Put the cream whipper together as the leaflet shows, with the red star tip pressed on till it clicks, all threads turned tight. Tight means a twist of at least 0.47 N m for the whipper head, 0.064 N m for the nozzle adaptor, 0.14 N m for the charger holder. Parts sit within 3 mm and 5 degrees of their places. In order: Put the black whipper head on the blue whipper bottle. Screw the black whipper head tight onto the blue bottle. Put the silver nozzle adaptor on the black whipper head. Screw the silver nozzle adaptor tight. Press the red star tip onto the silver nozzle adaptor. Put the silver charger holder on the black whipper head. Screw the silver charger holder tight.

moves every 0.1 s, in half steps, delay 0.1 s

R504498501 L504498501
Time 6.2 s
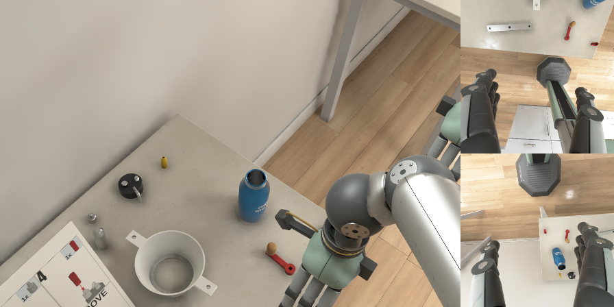C554 R600694388499600500439499421126t500425645i523574647m500574647r477574647e653609441 L539695328500600500561500580126t500576645i523426647m500426647r477426647e564606257

B501503497
B502510488
B504520476
R497500495 B506531465
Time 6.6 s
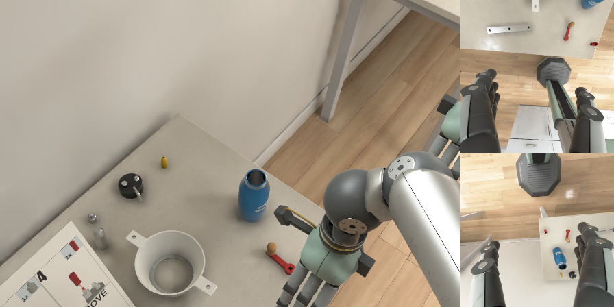C554 R600694389499600500437499422126t500425645i523574647m500574647r477574647e654609440 L538695330500600500563500578126t500576645i523426647m500426647r477426647e561606258

B509540455
B511547446
B513553438
B514556434
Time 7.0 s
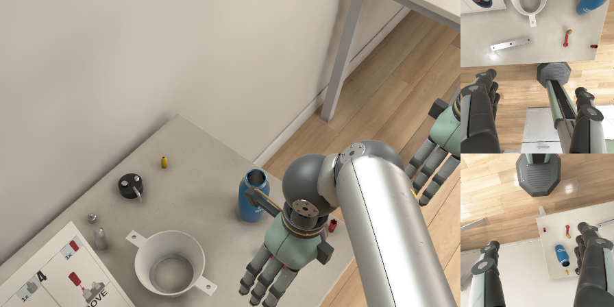C554 R593694384499600500425499434126t500425645i523574647m500574647r477574647e655609426 L521695337500600500575500566126t500576645i523426647m500426647r477426647e532606263

B515560430
B516561428
B516560429
B515558432
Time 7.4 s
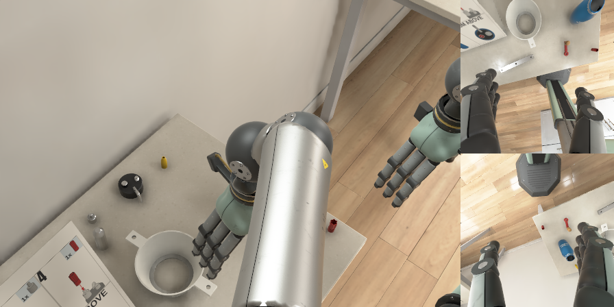C554 R586694382499600500414499449126t500425645i523574647m500574647r477574647e655609413 L507695348500600500586500551126t500576645i523426647m500426647r477426647e507606272

B513554437
B511548444
B509539454
B507531463
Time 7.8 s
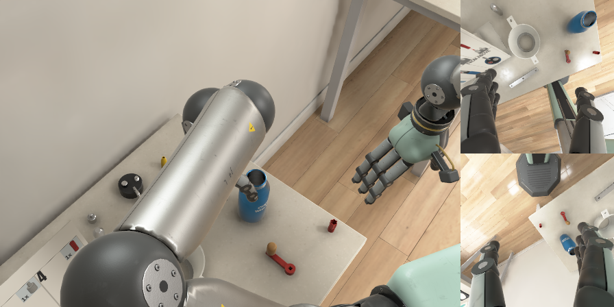C554 R577694380500600500406500465126t500425645i523574647m500574647r477574647e652609398 L493695362501600499594500535126t500576645i523426647m500426647r477426647e480606287

L508496499 B505522474
B502512487
hold
hold
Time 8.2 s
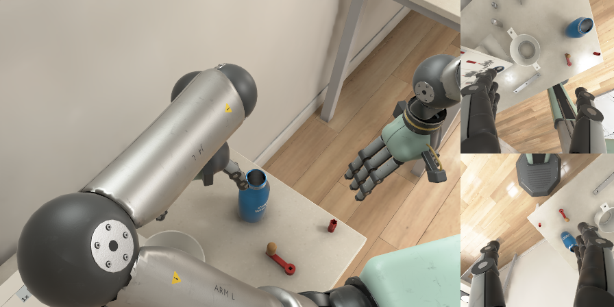C554 R575694381499600500404500472126t500425645i523574647m500574647r477574647e650609392 L490695368500600499596500529126t500576645i523426647m500426647r477426647e469606296

hold
hold
hold
hold
